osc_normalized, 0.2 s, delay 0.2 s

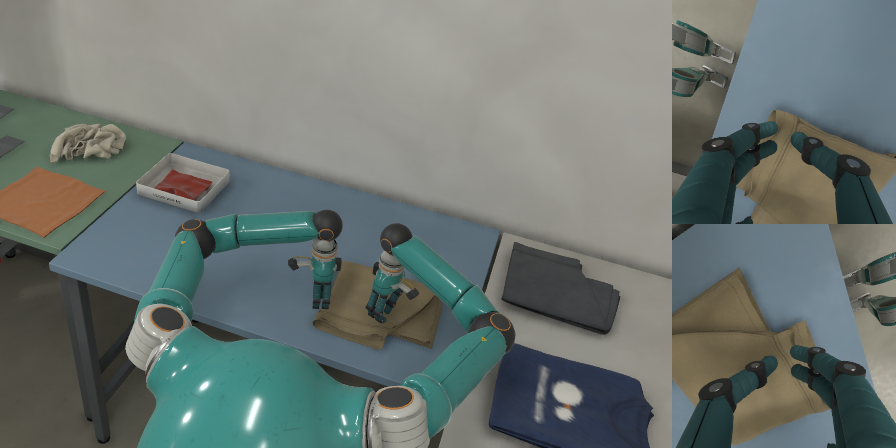R 545 -95 889, 5 0 -100, -93 37 -4, 13, tips 0 -16 146, 12 15 147, -12 15 147. L 525 64 885, 4 0 -100, 92 38 4, 14, tips 0 16 145, 12 -15 147, -12 -15 146. Base. Camera -719 -323 2093, 77 23 -60, 35 -93 9

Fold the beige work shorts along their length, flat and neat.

[0.011, 0.008, -0.015, 0.000, 0.000, 0.000, 0.78, 0.000, 0.000, 0.000, 0.000, 0.000, 0.000, 0.000, 0.000, 0.000, 0.014, -0.010, -0.019, 0.000, 0.000, 0.000, 0.77, 0.000, 0.000, 0.000, 0.000, 0.000, 0.000, 0.000, 0.000, 0.000, 0.000, 0.000, 0.000]
